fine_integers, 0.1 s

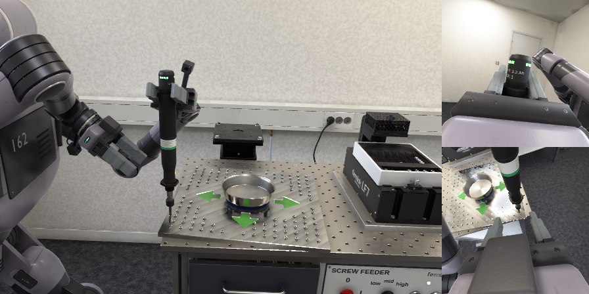R 372 14 171, 78 -10 -62, -13 -99 0, 60. L 450 -32 353, -12 -91 40, -99 13 -1, 41. Camera 580 -783 526, -1 93 -36, 100 2 3
37203,1427,17121,27708,-1757,13403,5995,44962,-3228,35277,8224,-9437,12707,4058

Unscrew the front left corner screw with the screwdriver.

37232,1427,17098,27712,-1756,13394,5995,45058,-3286,35042,8248,-9276,12650,3202
